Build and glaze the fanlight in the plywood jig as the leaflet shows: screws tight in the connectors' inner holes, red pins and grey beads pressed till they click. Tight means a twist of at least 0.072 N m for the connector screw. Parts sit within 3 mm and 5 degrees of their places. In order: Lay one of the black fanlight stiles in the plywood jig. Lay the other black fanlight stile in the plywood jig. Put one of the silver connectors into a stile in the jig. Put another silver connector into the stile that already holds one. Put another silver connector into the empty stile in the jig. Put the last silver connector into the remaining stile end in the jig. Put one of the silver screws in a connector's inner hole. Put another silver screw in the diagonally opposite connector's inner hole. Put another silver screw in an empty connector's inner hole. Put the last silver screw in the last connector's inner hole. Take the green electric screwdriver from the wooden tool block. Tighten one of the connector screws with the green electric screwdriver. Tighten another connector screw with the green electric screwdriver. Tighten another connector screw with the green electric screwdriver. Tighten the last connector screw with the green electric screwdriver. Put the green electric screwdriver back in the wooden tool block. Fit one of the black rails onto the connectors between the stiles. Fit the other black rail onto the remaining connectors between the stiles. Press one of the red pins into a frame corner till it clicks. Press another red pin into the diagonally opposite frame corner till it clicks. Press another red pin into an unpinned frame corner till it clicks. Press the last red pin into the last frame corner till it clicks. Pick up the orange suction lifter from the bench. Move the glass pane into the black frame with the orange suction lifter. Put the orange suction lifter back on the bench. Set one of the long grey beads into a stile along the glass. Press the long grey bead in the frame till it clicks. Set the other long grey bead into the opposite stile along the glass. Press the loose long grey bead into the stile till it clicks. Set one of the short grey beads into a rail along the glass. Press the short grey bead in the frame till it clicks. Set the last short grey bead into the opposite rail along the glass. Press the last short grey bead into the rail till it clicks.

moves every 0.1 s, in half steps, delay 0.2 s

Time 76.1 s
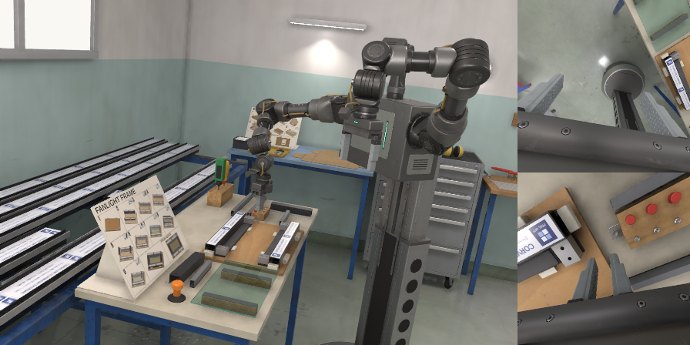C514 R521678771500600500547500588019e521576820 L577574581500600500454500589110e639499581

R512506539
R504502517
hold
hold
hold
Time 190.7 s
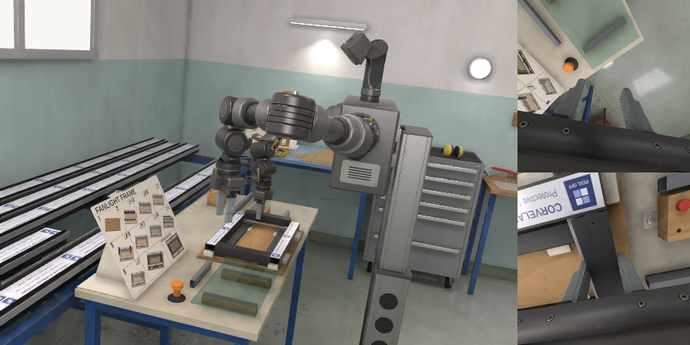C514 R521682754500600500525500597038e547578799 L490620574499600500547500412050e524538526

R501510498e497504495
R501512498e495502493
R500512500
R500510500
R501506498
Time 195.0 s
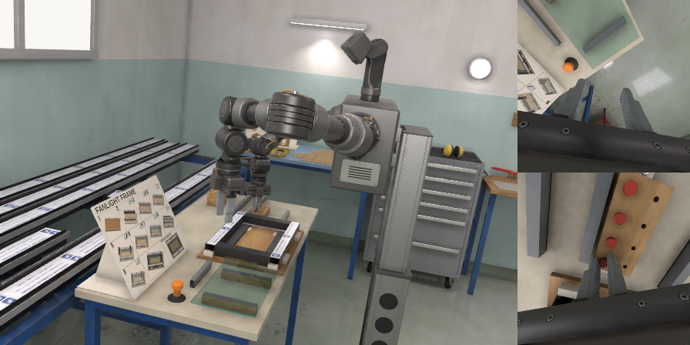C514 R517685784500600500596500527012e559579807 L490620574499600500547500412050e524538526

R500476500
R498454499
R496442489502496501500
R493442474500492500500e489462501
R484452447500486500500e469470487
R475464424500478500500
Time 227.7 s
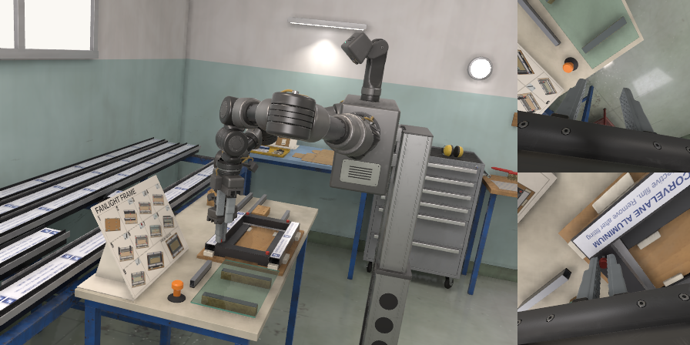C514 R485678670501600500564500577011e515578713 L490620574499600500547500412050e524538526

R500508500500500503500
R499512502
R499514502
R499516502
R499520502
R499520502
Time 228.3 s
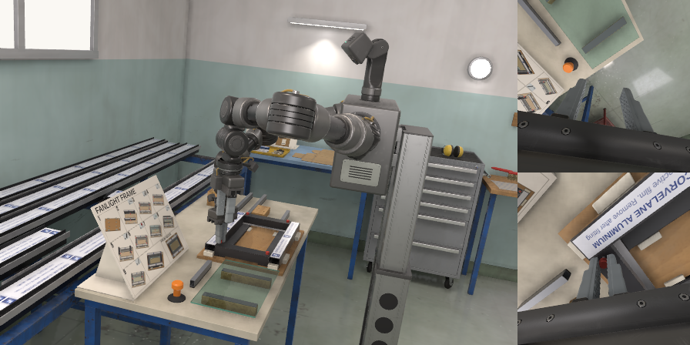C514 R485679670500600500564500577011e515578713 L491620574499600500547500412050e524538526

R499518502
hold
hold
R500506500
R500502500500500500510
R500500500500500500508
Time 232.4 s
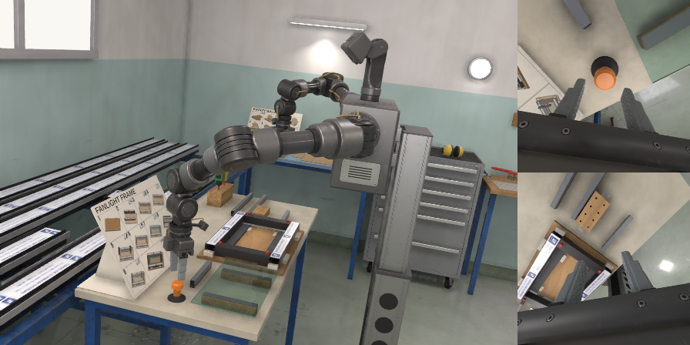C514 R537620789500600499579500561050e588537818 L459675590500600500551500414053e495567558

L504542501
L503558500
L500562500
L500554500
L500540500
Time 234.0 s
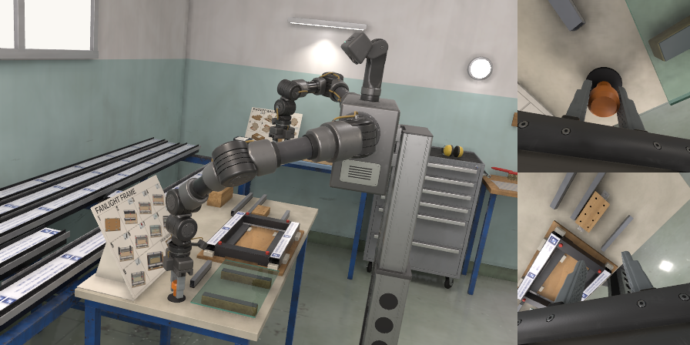C514 R537620789500600499579500561050e588537818 L459690590500600500551500414035e494578562

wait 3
L502476501e498478493
L510452503499504502500
L532436509499516502500e512460461
L560434516500528500500e520466451
L586442525501542498500e519466456
L605454533501552498500e514466468
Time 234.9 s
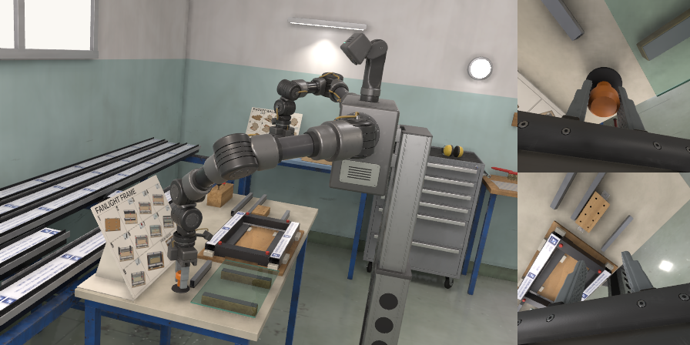C514 R537620789500600499579500561050e588538818 L463681592499600500544500410035e495572558

L617464535498556499500
L617468538498558499500
L612474534500556497500
L599478531500548497500
L579484524500538497500
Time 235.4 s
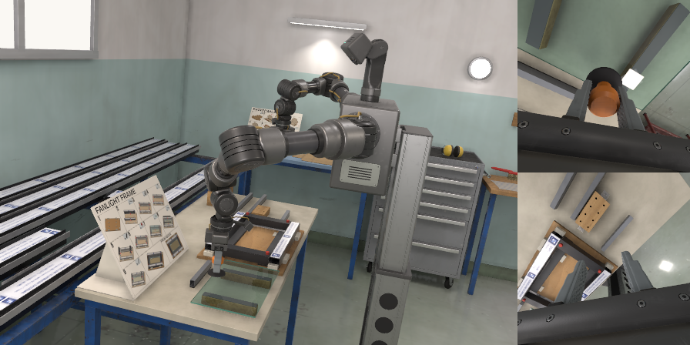C514 R537620789500600499579500561050e588538818 L490670600499600500500500400035e498565551

L557488516500528500500
L529494509
L510498503
hold
hold
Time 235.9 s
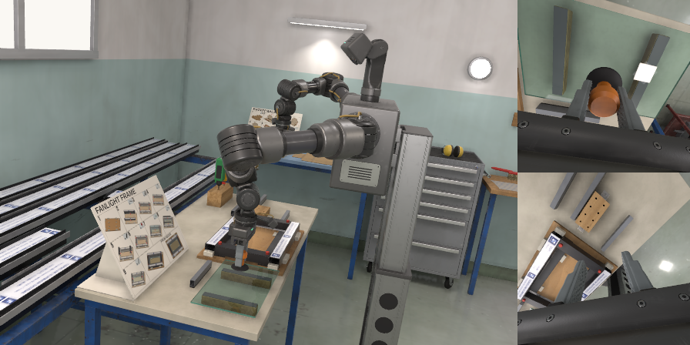C514 R537620789500600499579500561050e588538818 L505667605499600500475500403035e497565553

L501516498500500497500e499508507
L503534500e498520509
L503550500e499532507
L500554500
L500548500
L500536500
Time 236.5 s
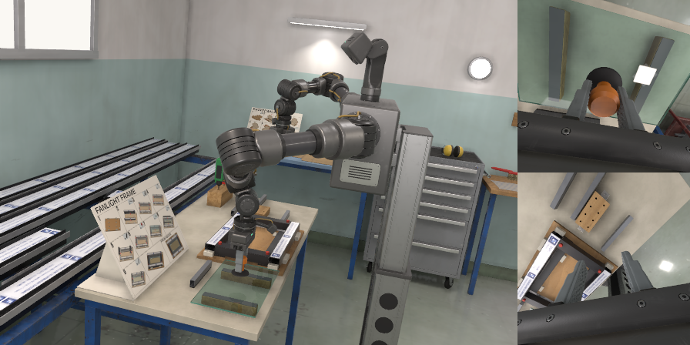C514 R537620789500600499579500561050e588537818 L506673605501600500475500403035e496569555

L500524500
L500516500e507520495
L500510500e509520489
L500508500e508518494
hold
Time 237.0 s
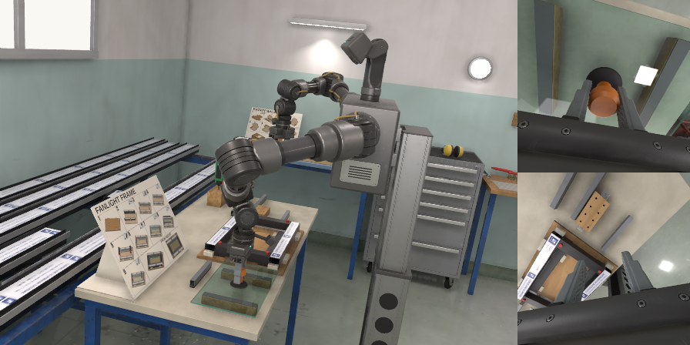C514 R537620789500600499579500561050e588537818 L506681605500600500475500403035e497575556

hold
hold
L500484503
L501460511
L505444538
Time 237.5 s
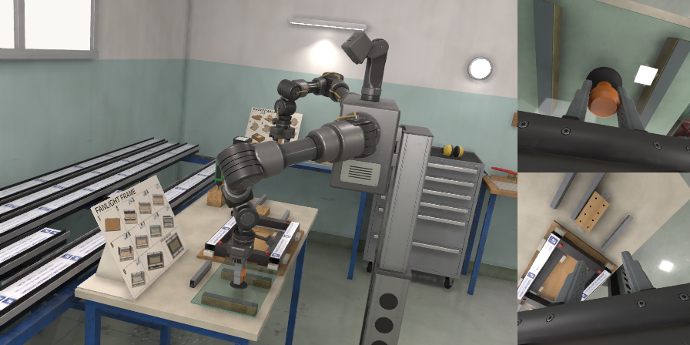C514 R537620789500600499579500561050e588537818 L505682605500600500475500403035e498577555

L509446565
L511452577
L510462579
L509478570
L510490569e476498579
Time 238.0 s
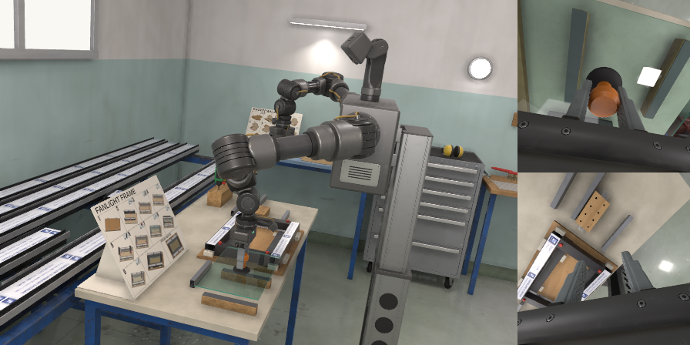C514 R537619789500600500579500561050e588537818 L507671615500600500475500403035e492572564

L513496581e479504597
L514496598502502501500e481506610
L515496609e488506620
L516494612e495506618
L516494612e502504616
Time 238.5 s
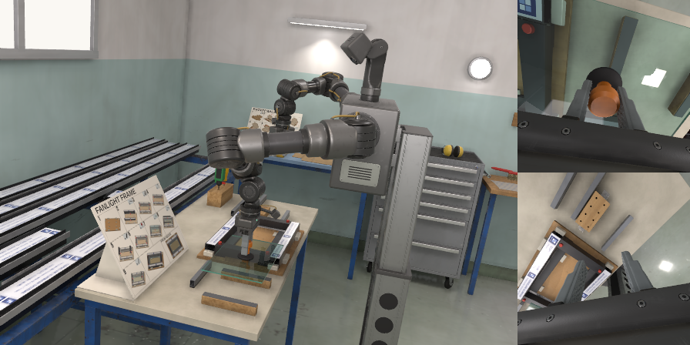C514 R537619789500600500579500561050e588537818 L509669635500600500475500403035e486572587

L515496609e508504611
L514496608e514502605
L515494609e521502606
L515494609e526502603
L515496609e530500598
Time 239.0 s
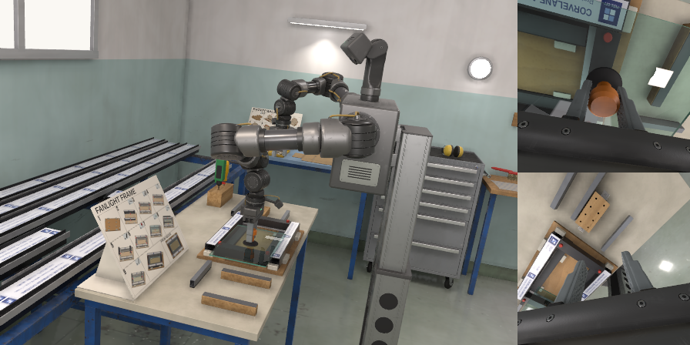C514 R537620789500600500579500561050e588537818 L513669664500600500475500403035e487574616

L515496604e534500591
L514496592e536500585
L511494574e531502565
L507494563e528498554
L508496562e530500554
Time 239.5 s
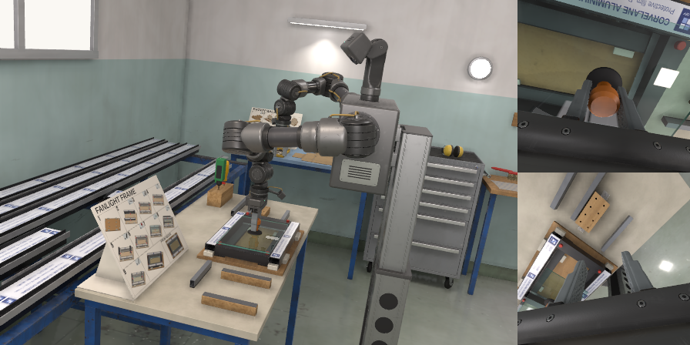C514 R537620789500600499579500561050e588537818 L516669690500600500474500403035e494575640

L509502567e536502559
L509512555e532510545
L505520535e524514531
L503514513e511512512
Le503502505
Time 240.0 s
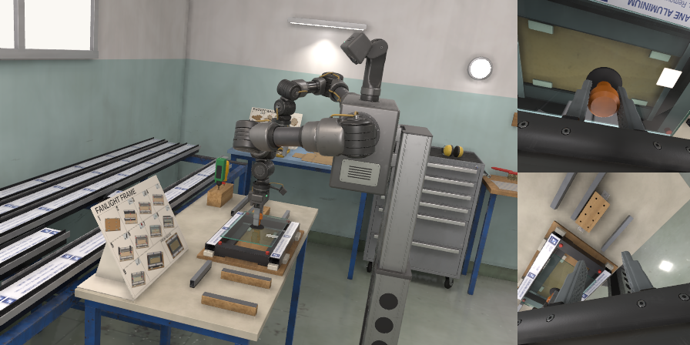C514 R537620789500600499579500561050e588537818 L518671707500600500474500403035e503576654

hold
hold
hold
hold
L499498502
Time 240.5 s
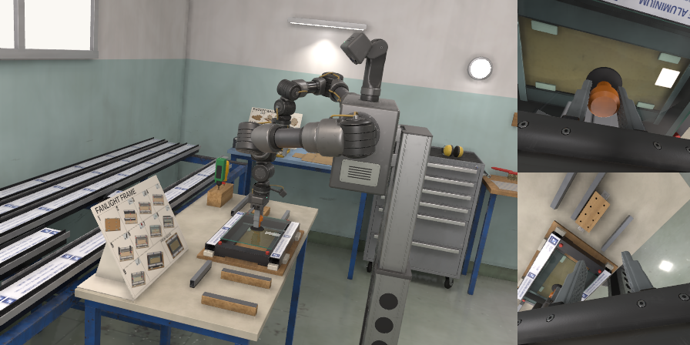C514 R537620789500600499579500561050e588537818 L518673708500600500474500403035e504578656

L499500502
L500504500
L501504498
L501506498
L500506500
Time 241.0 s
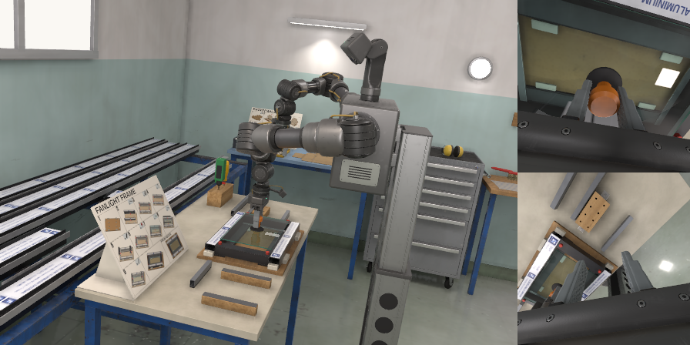C514 R537620789500600499579500561050e588537818 L518674709500600500475500403035e504578656

L500508500
L501506498
L501506498
L501506498
L502508501
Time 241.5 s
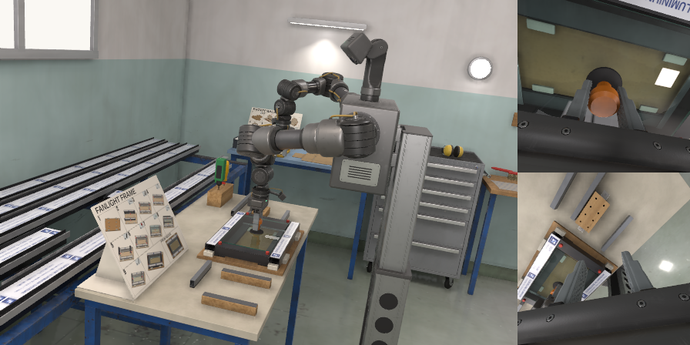C514 R537620789500600499579500561050e588537818 L518677709500600500474500403035e505580656

L502506501
L500506500
L500506497
L501508498
L501508498
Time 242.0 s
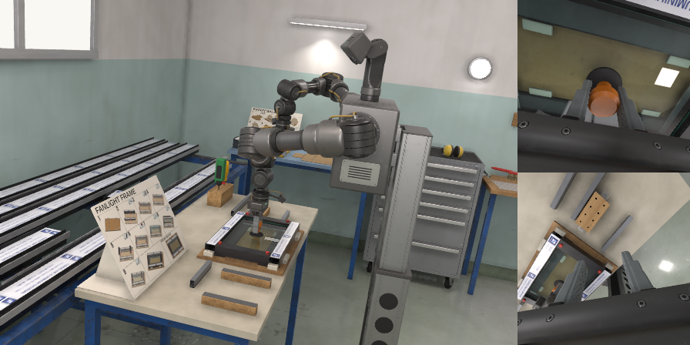C514 R537620789500600499579500561050e588537818 L518680709500600500474500403035e506582657

L501506498
L500506500
L500506500
L500506500
L501506498e504520498
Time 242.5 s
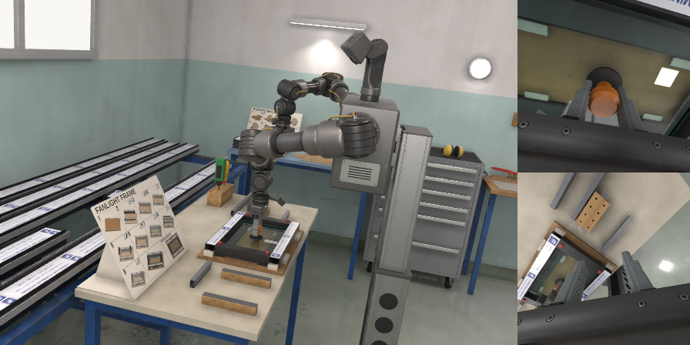C514 R537620789500600499579500561050e588537818 L518683709500600500474500403035e507584657

L501506498e504520498
L501496498e499498502
hold
hold
hold
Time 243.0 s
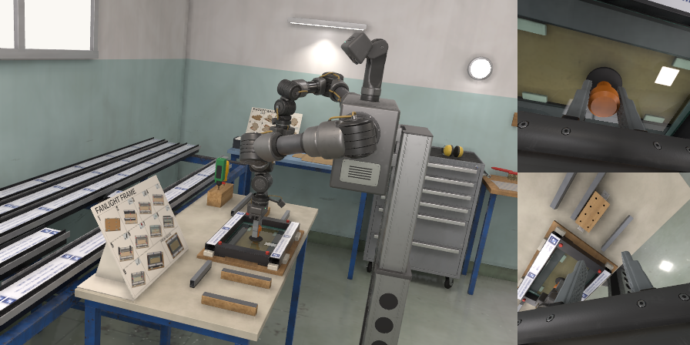C514 R537620789500600499579500561050e588537818 L518684709500600500474500403035e507586656

hold
hold
L501496498496500502500
L500496500492500501500
L500496503489500504500e525514523
L500496500487500503500e527526520
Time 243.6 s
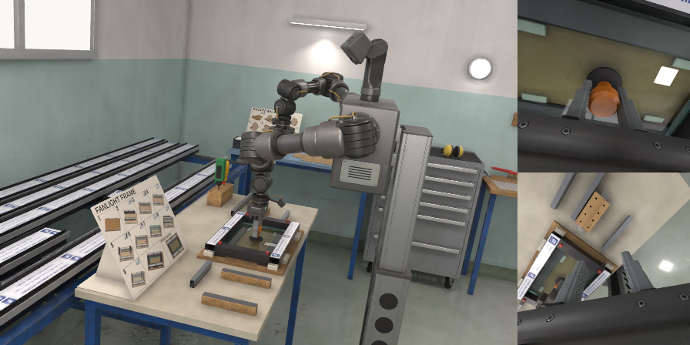C514 R537620789500600499579500561050e588537818 L518684709500600499474499403035e508585657

L503496497490500502500
hold
hold
hold
hold
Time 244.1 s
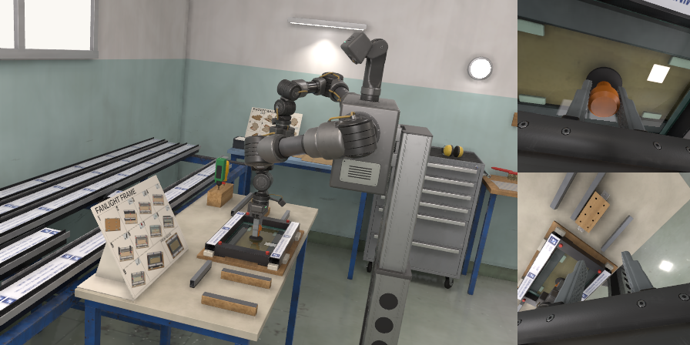C514 R537620789500600499579500561050e588537818 L518683709498600493475493404035e511589660

hold
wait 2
L498480499506498500500
L497460495513498497500
L483454470513494497500
L470464439505488497500e442470433
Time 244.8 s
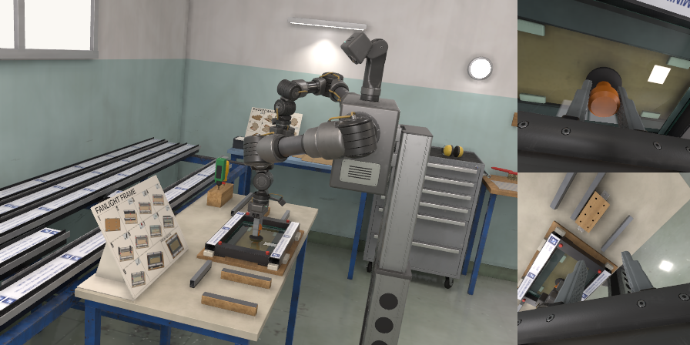C514 R537620789500600499579500561050e588537818 L518681709498600495475495403035e511588659

L455472407500482500500e437464419
L436478371492480504500e437454410
R495496488 L424484351490478502500e440458397
L429488357493476499500e453470401
L451494394496482499500e472482427
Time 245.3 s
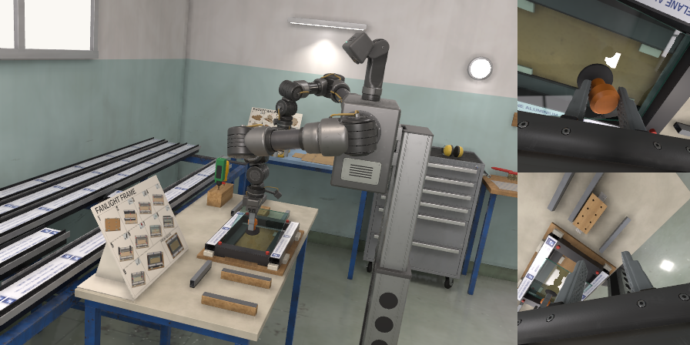C514 R538621792500600498579501561050e588537818 L511672694499600501486501401037e496580641

R504496495 L468498429497488500500
L474496447499488502500
L469496443499486502500
R502504510 L463498429497486500500
R495498493 L458502416498486499500
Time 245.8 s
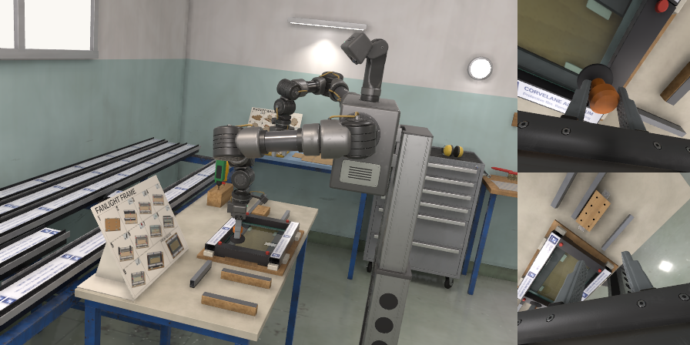C514 R537619789500600499579500561050e587537818 L499671670500600499501499400037e488576619

R493494486 L463504420501486498500
L468504429503488500500
L465504426500486500500
L455506410499482502500e504490412
L446510393499478502500
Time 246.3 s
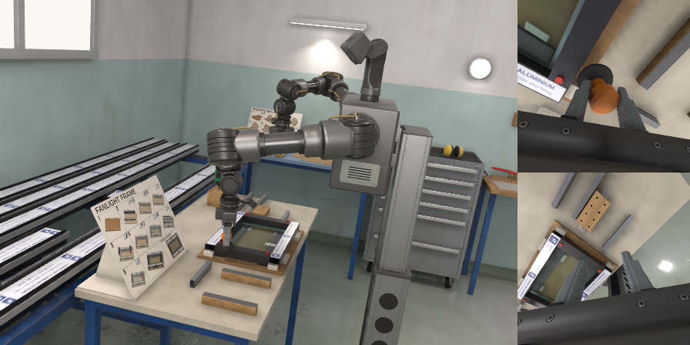C514 R536619788500600500579500561050e588537818 L490672651500600500512500401037e485575600

L443512384500478500500
L443514382500478500500
L444512383500478500500
L446510387500478500500
L445512391500480503500
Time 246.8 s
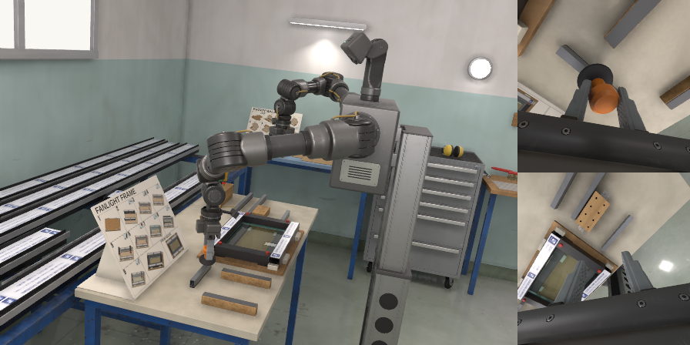C514 R537619789500600500579500561050e588537818 L477674624500600499531499405037e488574577

L445520391499480502500
L448528394499480502500
L456534409500482500500
L470538436502488501500
L483542467
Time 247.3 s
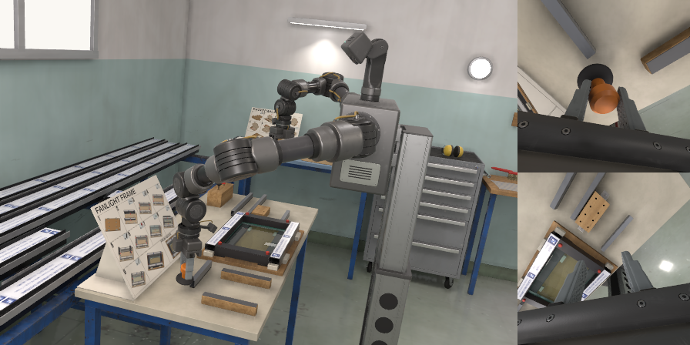C514 R537620789500600499579500561050e588537818 L463680596500600499547499412037e495575560

L493542489499498502500
L498530499
L501516498
hold
hold
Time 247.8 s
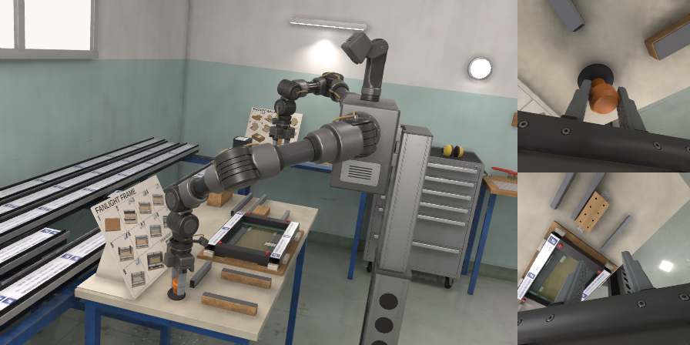C514 R537620789500600499579500561050e588537818 L460687590500600498551499414036e496580559

hold
hold
hold
L501502498498500499500
L501492498494500498500
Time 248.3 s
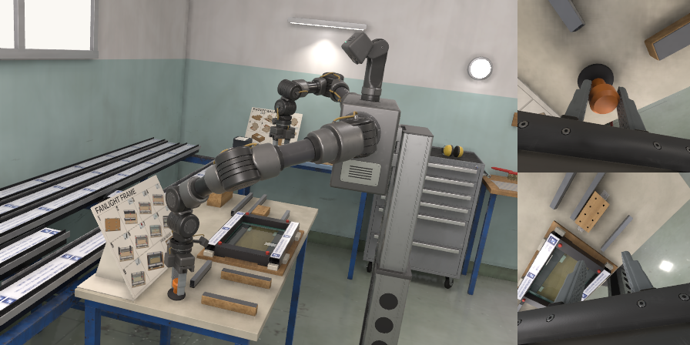C514 R537620789500600499579500561050e588537818 L460688590499600498551499414036e496580559

L502494501482500493500
L500496506472500487500
L499502510466500485500
L497502510468500486500
L498502506478500492500
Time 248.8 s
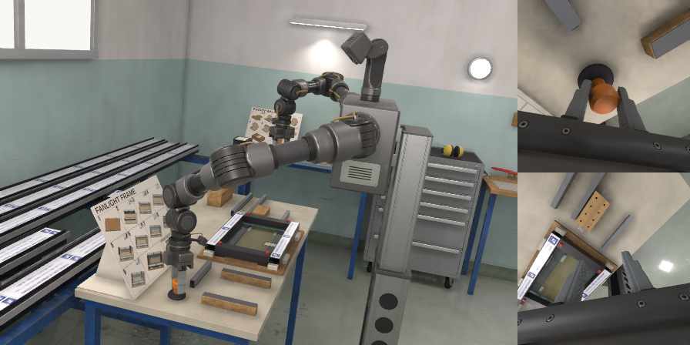C514 R537619789500600500579500561050e588537818 L460687590506599485550485415036e493580567

hold
hold
hold
hold
L500504503
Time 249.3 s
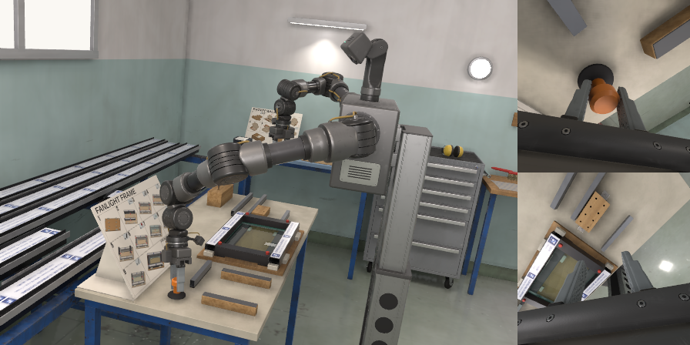C514 R537619789500600500579500561050e588537818 L460688591510596473549472418036e489583581

L500508503
hold
hold
hold
hold
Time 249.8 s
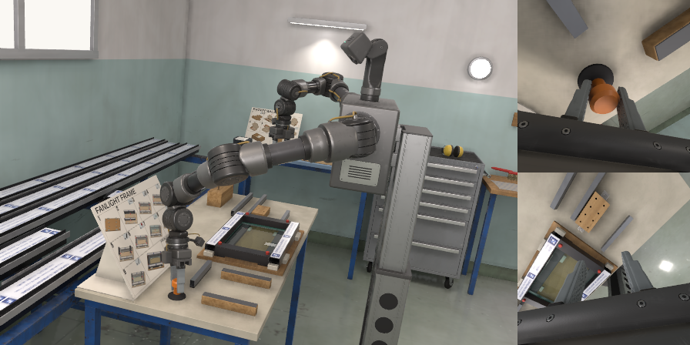C514 R537620789500600499579500561050e588537818 L460689591510596473549472418036e489584581

L498500499500500500518
hold
hold
hold
R499502502500502500478 L502496501
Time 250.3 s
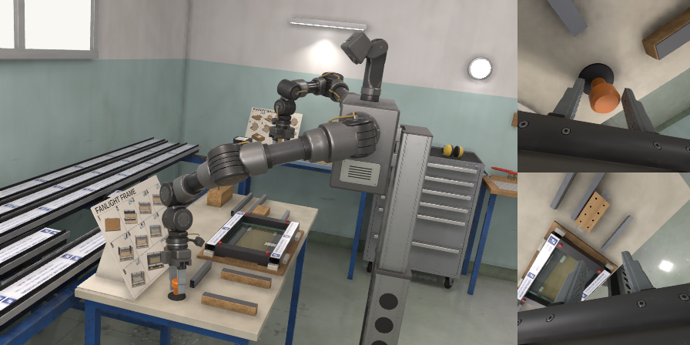C514 R537620789500600499579500561050e588537818 L460689591510596473549472418054e489584581

R487518510500510500500 L499476507
R473538519500520500500 L497450513
R456558531500530500500 L502422510507500504500
R443574541500540500500 L514404499515500504500e510422417
R437582544502544501500 L532396480519502505500e526416388
R437582544502546501500 L547400469519502505500e537418385
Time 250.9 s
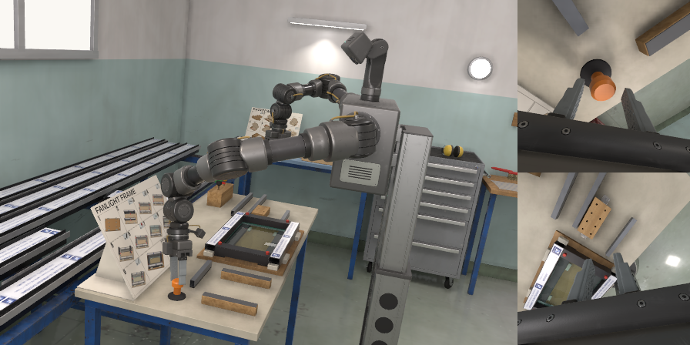C514 R532626793500600499586500551028e584540818 L460680593509596475549474417054e489577577

R437582544502546501500 L555402462520502507500e550422381
R435584547502546501500e443554484 L559402464519502505500
R433584549500546503500 L558398465519502505500
R437588547502546501500 L559404464517502504500e580448398
R438578542502542501500 L556400464513502503500e575438419
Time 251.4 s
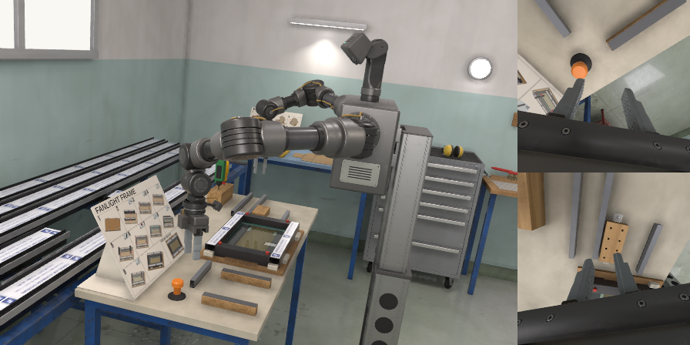C514 R515647804501600500599499514029e568550814 L470654586502600491549491413054e500557549

R446568536502536501500 L556404464506502500500e564434442
R458552528500528503500 L551412467503502497500e555444460
R471536520500520503500 L546422473500502497500e548448470
R485518511502512501500 L535438480500502497500e539466475
L526456485e526472488
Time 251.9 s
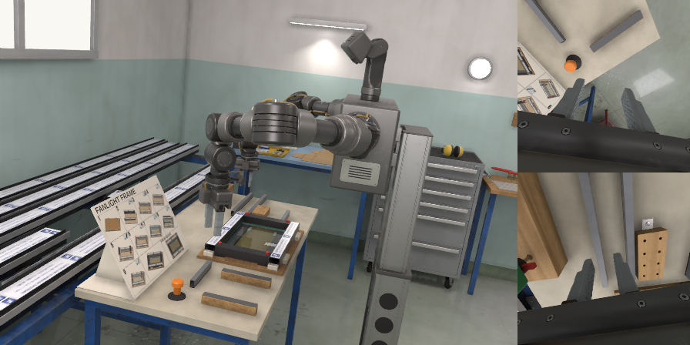C514 R502666814501600499598499480028e553564805 L484630577499600500548500412054e517543530

R497498500 L515478492
hold
L501500498
hold
hold
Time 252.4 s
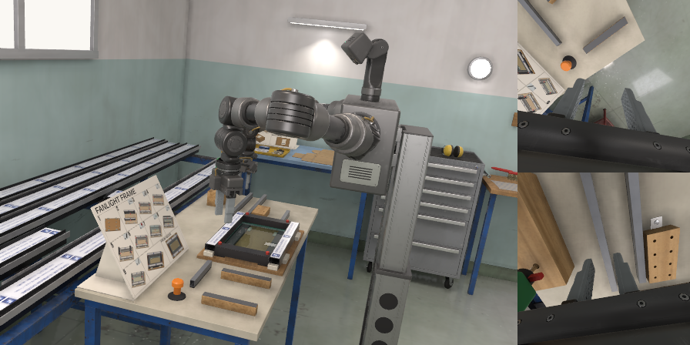C514 R500668815500600500597500475028e551566804 L490620574500600500547500412054e524537526

hold
hold
R502498501
hold
hold
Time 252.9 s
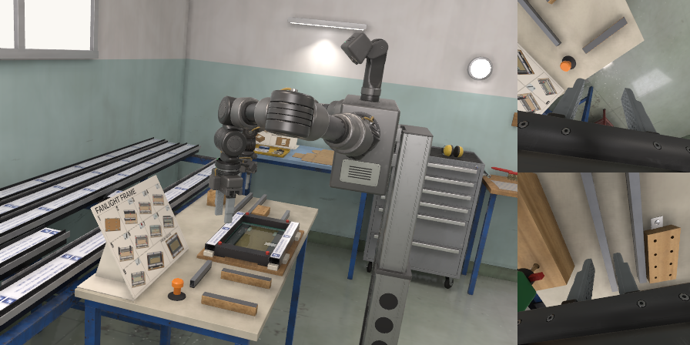C514 R500668815500600500597500475028e551566804 L490620574500600500547500412054e524537527

hold
R502516507
R506536515
R506554524
R505562528
R507564526
